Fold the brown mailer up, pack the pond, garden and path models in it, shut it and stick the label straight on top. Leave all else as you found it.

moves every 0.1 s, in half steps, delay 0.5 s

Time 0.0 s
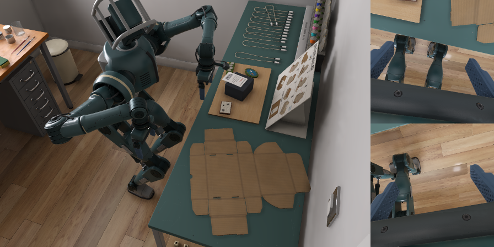C548 R445758451500600501467500406110e372718440 L509753525500600500465500406110e512705600

hold
R500496500 L500496500
R500484500e500484500 L500484500e500484500
R500468500e500466500 L500466500e500466500
R500452500e500454500 L500452500e500454500
R500444500e502454499 L500444500e497452499
R500448500e502458499 L500450500e497454499
R500456500e502460499 L500456500e500458500
R500460500e500460500 L500460500e500458500
R500462500e500458500 L500460500e500460500
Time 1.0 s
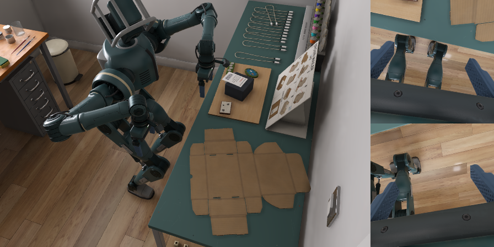C548 R445753451500600501467500406110e372715440 L509748525500600500465500406110e512701600

R500464500e500460500 L500462500e500460500
R500460500e500460500 L500462500e500460500
R500464500e500460500 L500466500e502462499
R500476500e498464501 L500476500e504468501
hold
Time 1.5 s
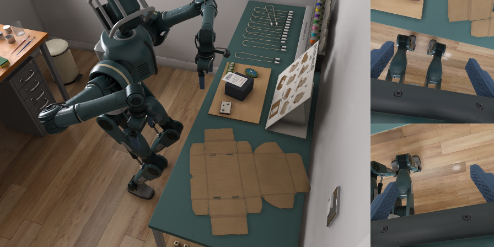C548 R445741451500600501467500406110e373703440 L509736525500600500465500406110e512690600

hold
hold
hold
hold
hold
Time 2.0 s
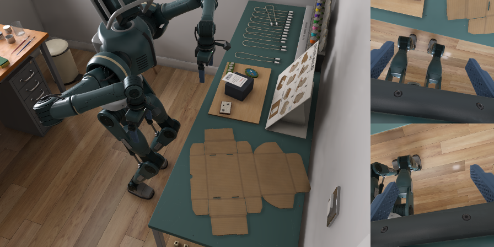C548 R445733451500600501467500406110e373693440 L509728525500600500465500406110e512680600

B500497500
B501493500
B502488500
B503484500
B503480500
B503477500
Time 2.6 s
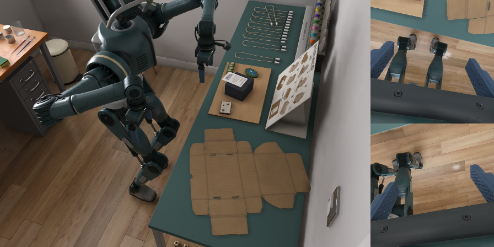C548 R445733451500600501467500406110e372693440 L509728525500600500465500406110e513679600

B503473499
B504470499
B505468500
B505466500
B505463500
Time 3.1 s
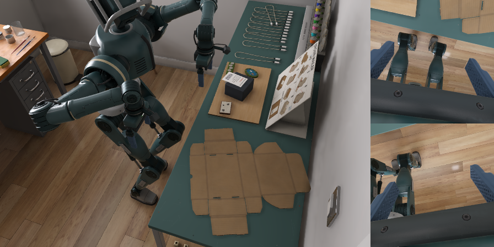C548 R444733443500600501467500406110e371693434 L507728518500600500465500406110e511679593

B505461499
B505461500
B506460500
B506460500
B506460499
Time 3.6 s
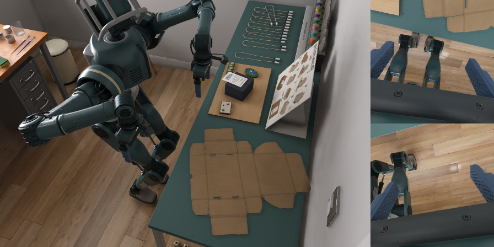C548 R440733427500600501467500406110e368693418 L504728502500600500465500406110e508679578

B505461499
B505461499
B505463500
B505465500
B505467500
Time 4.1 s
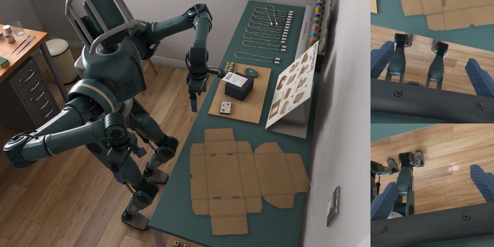C548 R436733406500600501466500406110e363693398 L499728481500600500465500406110e504679557

B504470500
B504473500
B503477499
B503480499
B502484500
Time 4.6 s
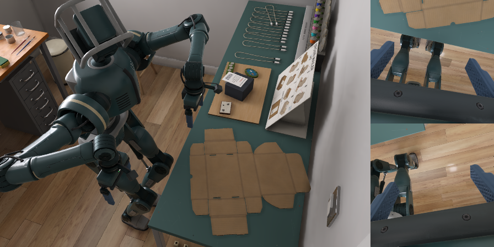C548 R431733387500600501466501406110e359693379 L495728462500600500465500406110e500679538

B502487500
B501491500
hold
hold
hold
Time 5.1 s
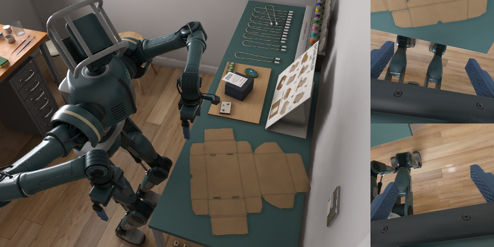C548 R428733375500600501466501406110e356693366 L492728449500600500465500406110e497679524

hold
hold
hold
hold
L510536531500492500460
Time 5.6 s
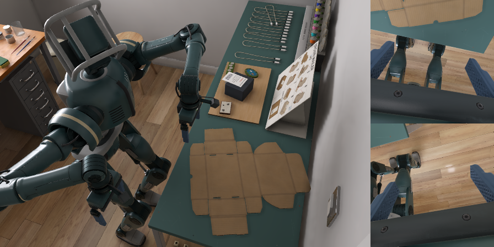C548 R428733372500600501466500406110e355693362 L492728446500600500465500406110e496679520

L517572560500484500500
L523592579500480500500
L522588577500478500500
L521588575500478500500
L521588575500480500500e509536570
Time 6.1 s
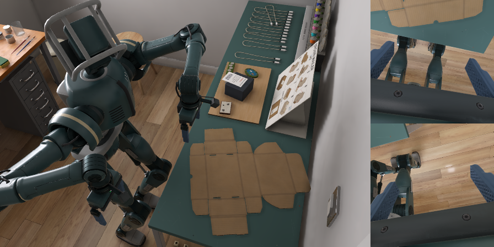C548 R428733372500600501466500406110e355693362 L492728446500600500465500406110e496679521

L522590577500480500500e504534568
L521588575500480500500
L521588575500480500500
L520582571500480500500
L512552546
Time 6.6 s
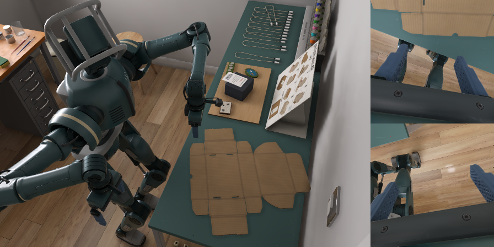C548 R428733372500600501466501406110e355693362 L498751466500600500483500401070e501689538

L503520518
L500502500502500499500
hold
hold
hold
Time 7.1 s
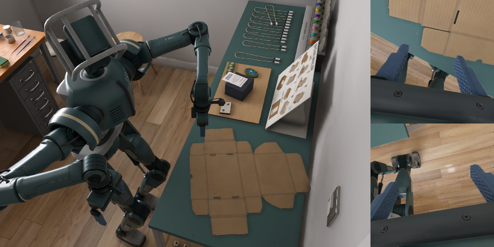C548 R428733372500600501466500406110e355692362 L503774484500600499501499400070e502699556

R502502499
R508506498503502497500e505514494
R515514495509502495500e507528489
R525522492513502494500e512536486
R535530491517502493500e519546481
R544536494518504490500e529556478
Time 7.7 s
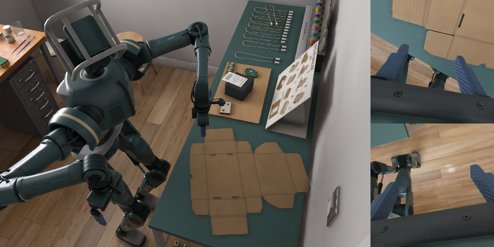C548 R428733372500600501466500406110e355692362 L503775485500600500502500400070e501700557

R556544497520502490500e538564475
R566552502520500492500
R576558510521498493500e564570476 L500500500
R588562521520496496500e578568480
R596562531516492497500e592556486
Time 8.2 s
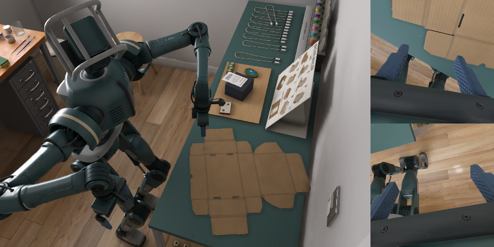C548 R433737371504600509465510407110e358700359 L503775485500600500501500400070e501701557

R601562542512488498500e598548492
R602560552506486500500e607540500
R603558560501484502500e616528508
R599552563494482502500e618514515
R593544563489482504500e616500522
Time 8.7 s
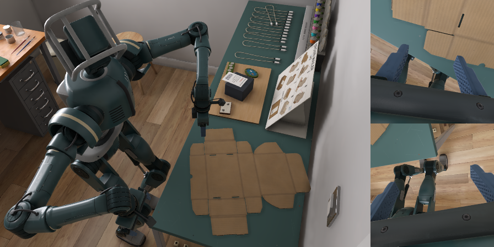C548 R451751372510596528466529411110e372717353 L503774485500600500501500400070e501700557

R586536559484482503500e610490529
R578530555479480500500e601482533
R569524546477482499500e591476536
R562518537477484499500e578468536
R553512528477486499500e566472536
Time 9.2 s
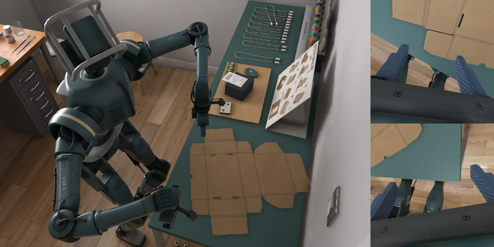C548 R477766386505594533478533408110e401726354 L503774485500600500501500400070e501700557

R544506520478488496500e552474532
R533502513480490498500e540478527
R523502507487494498500e529480520
R514500504491496499500
R507500502
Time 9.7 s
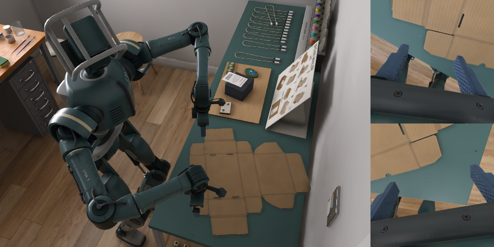C548 R496773399499599515494515401110e427721362 L503774485500600500501500400070e501700557

hold
hold
hold
R490536503502500499460 L492536496498500501500
R483574505504500501500 L485570492496500501500
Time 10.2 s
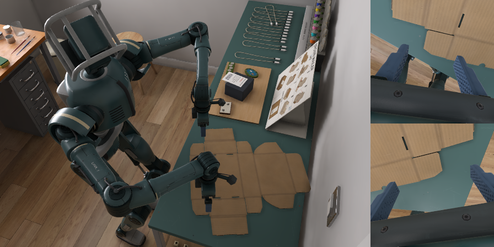C548 R504774402500600500502500400110e437716369 L503774485500600500501500400070e501700557

R480596504506500500500 L480588490494500500500e508542487
R482592503506500500500 L482586489494500500500e507540483
R478590505506500500500e493524498 L481586491494500500500e505542484
R481588506506500498500e489536499 L482582491494500500500
R489568504e492536502 L489566493
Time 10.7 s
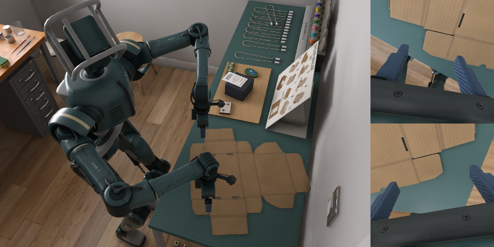C548 R503779403500600501502501400103e437717369 L502779485500600499501499400070e502701557

R495548504e495534506 L495546497
R501520502500500500500e502514506 L499522498
Re503504503
hold
hold
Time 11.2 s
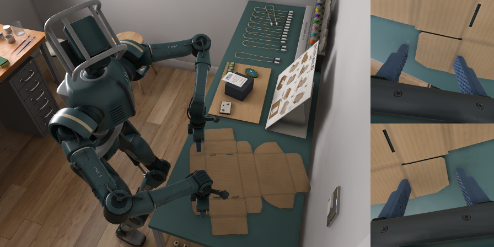C548 R499802404500600506502506400070e434726368 L498801482500600494502494400070e504713553

R499506511 L501504491
R500506519 L501506483
R498504528 L502504472
R499502532 L500502466
L500502475
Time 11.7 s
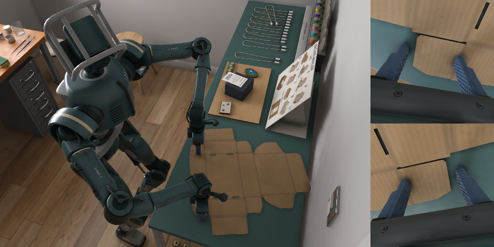C548 R498806404500600505502505400070e434730369 L497805482500600495502495400070e504716551

R499502517
hold
hold
R499498517 L501500483
R498496520 L501496483
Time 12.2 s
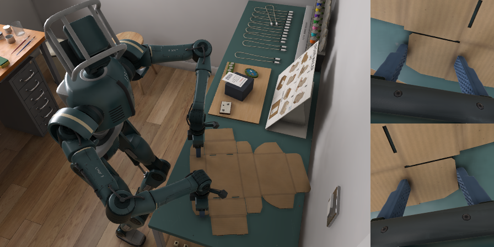C548 R498806407500600504501504400072e435730370 L497805479500600497502497400073e504716547

R482492529504504501500 L496492493494506500500
R464490539506510500506 L491488505494512500500
R450490549506514500500 L486486515494516500506
R444492555506516500500 L484488517494516500500
R439494561506518500500 L483490520494518500500
R436494564508520500500 L482492522494520500500
R435494566508520500500 L480490523492522502500
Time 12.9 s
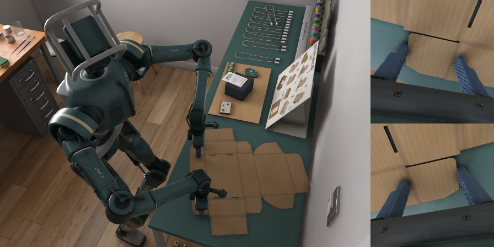C548 R497805408500600504500504400074e434730369 L497805479500600497501497400074e504716547

R437496566508518500500 L479490521492522502500
R441496565508518500500 L480490517492520502500
R444494564508518500500 L479490515494518502500
R453486563508516500500 L482484508494516502500
R462478560508514500500 L482478502492514502500
